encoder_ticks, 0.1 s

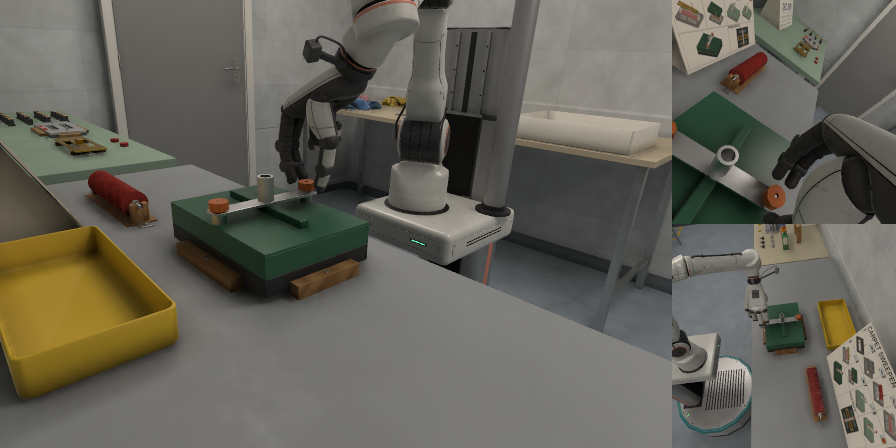R joints -27 9 99 -68 111 89, 519 96 941, 1 0 -100, -4 -100 0, 42, tips 21 35 176, 34 98 178, 9 98 178, -14 57 94, -30 55 85. Torso joints 362. Camera 1016 686 1145, -65 -67 -35, -73 68 4
1735,2149,3179,1276,3315,3056,42,21,35,176,34,98,178,9,98,178,-14,57,94,-30,55,85,362

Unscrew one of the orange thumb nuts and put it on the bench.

1781,2260,3040,1251,3555,3133,42,21,35,176,34,98,178,9,98,178,-14,57,93,-30,55,84,362
